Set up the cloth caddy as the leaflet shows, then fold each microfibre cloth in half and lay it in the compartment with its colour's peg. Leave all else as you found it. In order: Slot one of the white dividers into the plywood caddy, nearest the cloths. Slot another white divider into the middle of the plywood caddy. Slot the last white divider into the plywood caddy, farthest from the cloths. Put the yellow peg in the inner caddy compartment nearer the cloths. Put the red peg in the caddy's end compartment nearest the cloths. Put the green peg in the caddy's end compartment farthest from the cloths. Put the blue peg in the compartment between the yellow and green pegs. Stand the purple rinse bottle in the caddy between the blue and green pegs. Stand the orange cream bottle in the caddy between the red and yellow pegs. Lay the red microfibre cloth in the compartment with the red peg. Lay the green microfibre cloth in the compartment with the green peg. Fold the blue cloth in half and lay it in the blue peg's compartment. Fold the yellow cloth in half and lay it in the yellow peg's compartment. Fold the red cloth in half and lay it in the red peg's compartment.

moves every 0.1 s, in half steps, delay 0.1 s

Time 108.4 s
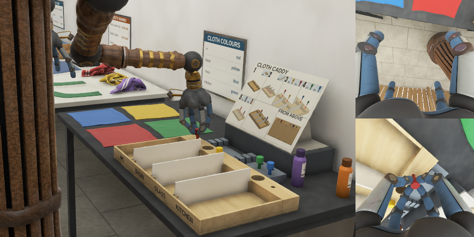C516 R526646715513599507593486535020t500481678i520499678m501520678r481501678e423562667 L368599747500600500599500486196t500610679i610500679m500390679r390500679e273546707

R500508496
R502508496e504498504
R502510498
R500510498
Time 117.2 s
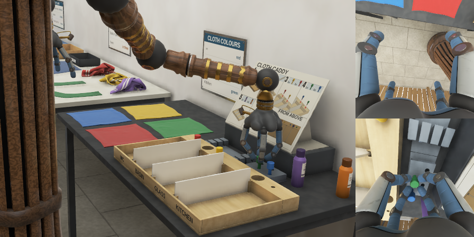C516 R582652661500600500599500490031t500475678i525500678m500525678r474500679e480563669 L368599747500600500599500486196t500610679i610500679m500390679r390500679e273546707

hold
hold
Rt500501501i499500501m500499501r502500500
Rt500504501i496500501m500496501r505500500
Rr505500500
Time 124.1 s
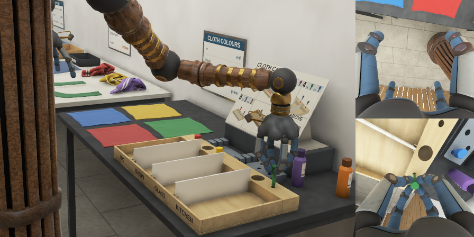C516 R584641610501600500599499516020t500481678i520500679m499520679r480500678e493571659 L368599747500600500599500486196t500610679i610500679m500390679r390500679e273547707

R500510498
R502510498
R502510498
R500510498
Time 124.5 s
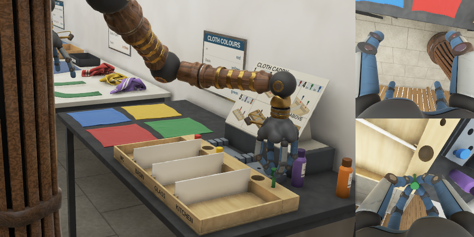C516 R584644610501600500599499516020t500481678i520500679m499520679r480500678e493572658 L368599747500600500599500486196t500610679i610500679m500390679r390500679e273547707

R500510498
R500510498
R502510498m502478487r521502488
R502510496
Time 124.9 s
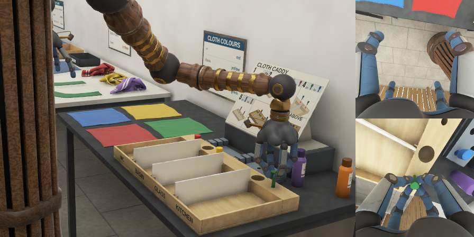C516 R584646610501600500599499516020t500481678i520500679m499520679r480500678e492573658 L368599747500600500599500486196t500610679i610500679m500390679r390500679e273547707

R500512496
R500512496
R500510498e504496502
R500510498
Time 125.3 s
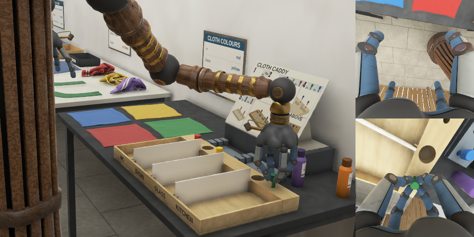C516 R584649609501600500599499516020t500481678i520500679m500520679r480500678e492574657 L368599747500600500599500486196t500610679i610500679m500390679r390500679e273547707

R500510498
R502510498
R502510498
R500510496
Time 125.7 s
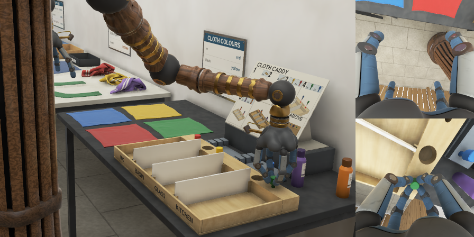C516 R584651610501600500599499516020t500481678i520500679m500520679r480500678e492574657 L368599747500600500599500486196t500610679i610500679m500390679r390500679e273547707

R500510496
R500510498
R500508498
R500500498
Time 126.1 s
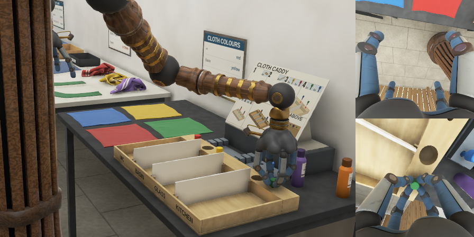C516 R584653610501600500599499516020t500481678i520500679m500520679r480500678e492575656 L368599747500600500599500486196t500610679i610500679m500390679r390500679e273547707

hold
hold
hold
hold
hold
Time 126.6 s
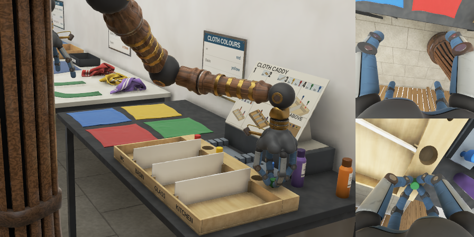C516 R584653610501600500599499516020t500481678i520500679m500520679r480500678e492575656 L368599747500600500599500486196t500610679i610500679m500390679r390500679e273547707

hold
R502502498
R502504498
hold
R500506498
hold
R500508496
hold
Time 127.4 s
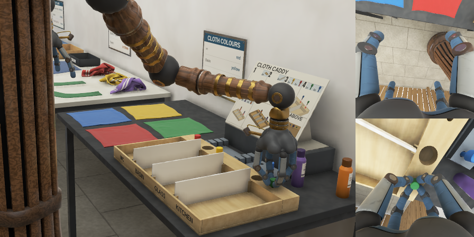C516 R584653610501600500599499516020t500481678i520500679m500520679r480500678e492575656 L368599747500600500599500486196t500610679i610500679m500390679r390500679e273547707

hold
R502508498t500511494i483500491m501483491r516500492
R502506498t500504498i494500497m500494497r506500497
Rt500499500i501500500m500501500r499500500
R500504498t500499500i501500500m500501500r499500500
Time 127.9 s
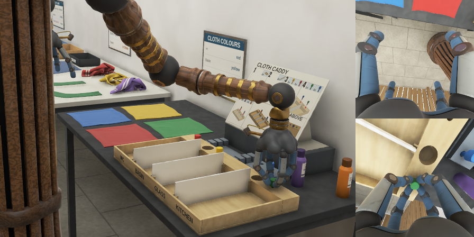C516 R584653610501600500599499516020t500481678i520500679m500520679r480500678e492575656 L368599747500600500599500486196t500610679i610500679m500390679r390500679e273547707

Rt500498500i502500500m500502500r498500500
R500502496t500498500i502500500m500502500r498500500
R500498496t500496500i503500500m500503500r497500500
Rt500497500
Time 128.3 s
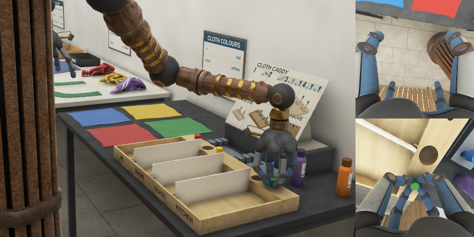C516 R584653610501600500599499516026t500478679i523500679m500523679r477500679e492575656 L368599747500600500599500486196t500610679i610500679m500390679r390500679e273547707

hold
hold
R502494498r499500500
R502484498
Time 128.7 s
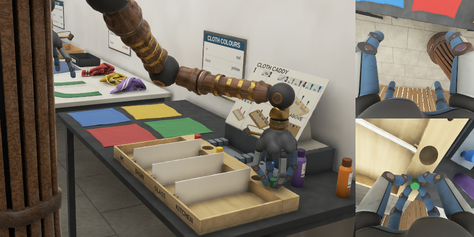C516 R584653610501600500599499516031t500475679i525500679m500525679r476500679e492575656 L368599747500600500599500486196t500610679i610500679m500390679r390500679e273547707

R500466498
R500452500
R504452516500498502500
R505460534500494502500e500476518
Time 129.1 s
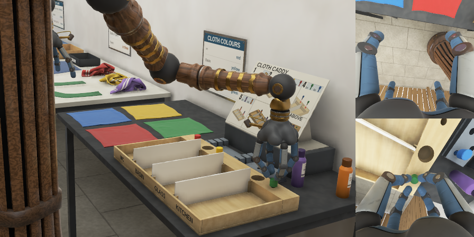C516 R584644610501600500599499516031t500475679i525500679m500525679r475500679e492573658 L368599747500600500599500486196t500610679i610500679m500390679r390500679e273547707

R507476552500490500500e492478519
R508490564500486500500e487486515
R509496567500486502500e487490513
R509496567500488502500e489490513
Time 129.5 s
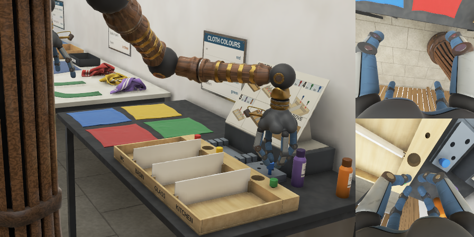C516 R586640623500600500597500525031t500475679i525500679m500525679r475500679e490569661 L368599747500600500599500486196t500610679i610500679m500390679r390500679e273546707

R509496567500486500500e489490511
R509496567500486500500e491488511
R508498565502486500500e495488509
R508502562502486500500e497492506
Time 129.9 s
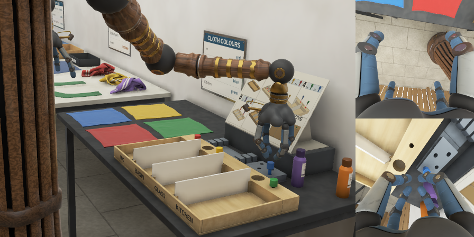C516 R588639639499600500594501534031t500475679i525500679m500525679r475500679e488566664 L368599747500600500599500486196t500610679i610500679m500390679r390500679e273546707

R506518544502490500500e498500502
R504534524
R503532508
R500520500
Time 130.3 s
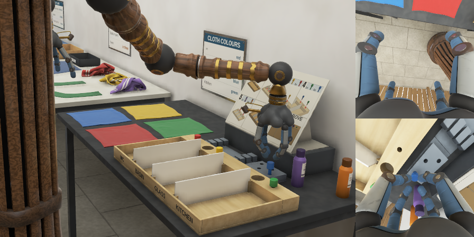C516 R589644648499600500592501540031t500475679i525500679m500525679r475500679e487566665 L368599747500600500599500486196t500610679i610500679m500390679r390500679e273547707

R500510496
hold
hold
hold
hold
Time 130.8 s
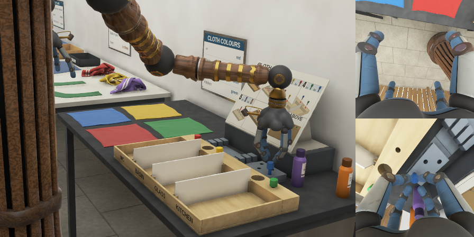C516 R589646648500600500592500540031t500475679i525500679m500525679r475500679e487568664 L368599747500600500599500486196t500610679i610500679m500390679r390500679e273547707

R500502496
R500506496
R500510496
R500510498
R500510498
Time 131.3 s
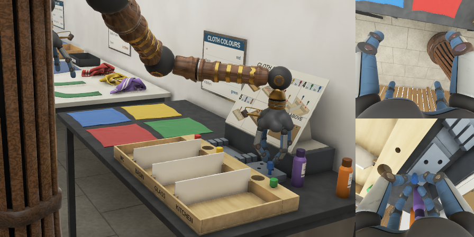C516 R589647648500600500592500540031t500475679i525500679m500525679r475500679e487568663 L368599747500600500599500486196t500610679i610500679m500390679r390500679e273547707

R500510498
R500512498
R500512498
R500510496
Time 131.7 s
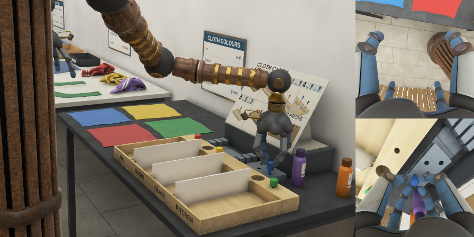C516 R589650648500600500592500540031t500475679i525500679m500525679r475500679e487569663 L368599747500600500599500486196t500610679i610500679m500390679r390500679e273547707

R500510496
R500510498
R502506498
R502504496
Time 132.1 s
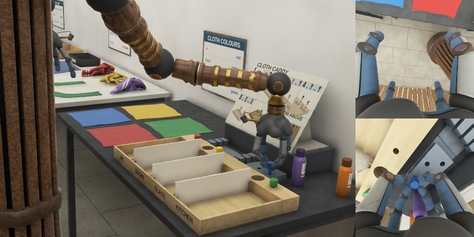C516 R589652648500600500592500540031t500475679i525500679m500525679r475500679e487570662 L368599747500600500599500486196t500610679i610500679m500390679r390500679e273547707

R500502496
hold
hold
Rt500501500i498500500m500498500r501500500
Rt500505500i494500500m500494500r505500500
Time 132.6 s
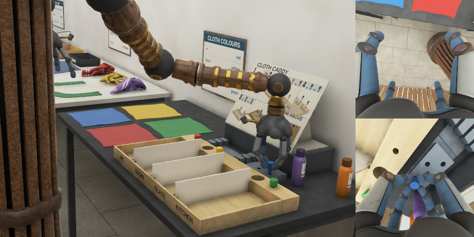C516 R589653648500600500592500540031t500475679i525500679m500525679r475500679e487571662 L368599747500600500599500486196t500610679i610500679m500390679r390500679e273547707

hold
Rt500505500i494500499m500494499r505500500
Rt500501500i498500499m500497499r501500500
Rt500506496i490500494m500489494r509500495
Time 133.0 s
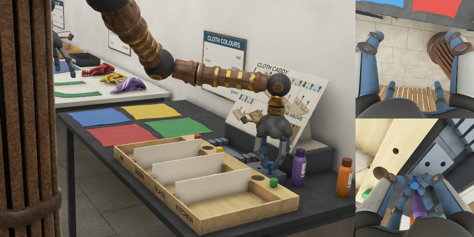C516 R589653648500600500592500540023t500479679i521500680m500521680r478500680e487571662 L368599747500600500599500486196t500610679i610500679m500390679r390500679e273547707

Rt500512493i482500490m500481490r517500490
Rt500515491i477500487m500477486r522500487
hold
hold
hold
Rm500479488
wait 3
R500496498
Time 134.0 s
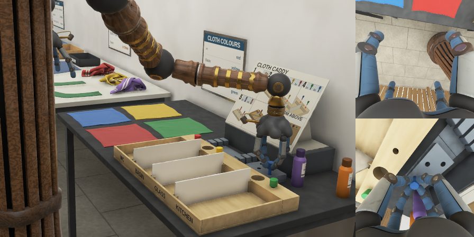C516 R589653648500600500592500540020t500480678i519500678m500519679r480500678e487571662 L368599747500600500599500486196t500610679i610500679m500390679r390500679e273547707

R500492498
R502490498
R502488498
R500488496e503490506
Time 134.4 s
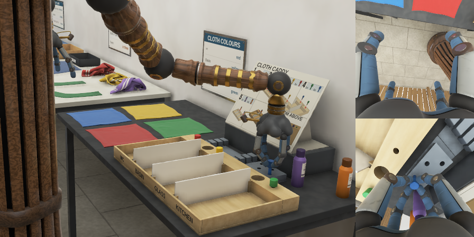C516 R589651648500600500592500540020t500480678i519500678m500519679r480500678e487570662 L368599747500600500599500486196t500610679i610500679m500390679r390500679e273547707

R500488496
R500488498
R500488500
R502488498
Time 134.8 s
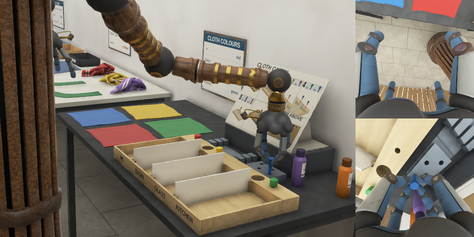C516 R589649648500600501592500540020t500480678i519500678m500519679r480500678e487569663 L368599747500600500599500486196t500610679i610500679m500390679r390500679e273547707

R502488498
R502490498
R500492498
R500494496
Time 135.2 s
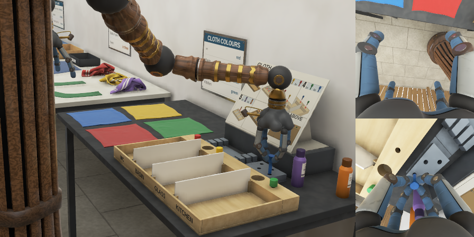C516 R589647648500600501592500540020t500480678i519500678m500519679r480500678e487568664 L368599747500600500599500486196t500610679i610500679m500390679r390500679e273547707

hold
hold
hold
R500492498
R500484496
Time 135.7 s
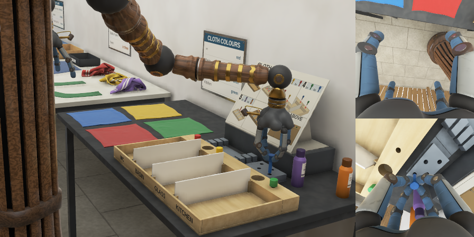C516 R589646648500600500592500540020t500480678i519500678m500519679r480500678e487568664 L368599747500600500599500486196t500610679i610500679m500390679r390500679e273547707

R498472496
R498462496
R491452495e495480515
R483452494e489480515
